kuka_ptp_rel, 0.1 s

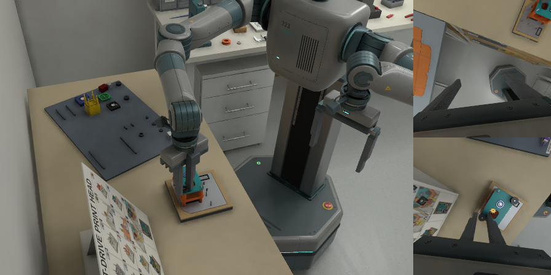R joints 93 0 -95 56 -85 88 -29, 720 49 100, 0 0 -100, -100 10 0, 28. L joints 110 65 -87 124 109 -103 61, 454 347 251, 0 0 -100, 0 -100 0, 128. Torso joints 639. Base. Camera 1342 647 1043, -58 -49 -66, -67 74 4

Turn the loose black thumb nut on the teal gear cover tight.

R: PTP_REL {A1 -0.12, A2 0.10, A3 0.25, A4 0.16, A5 -0.26, A6 0.08, A7 -11.94}
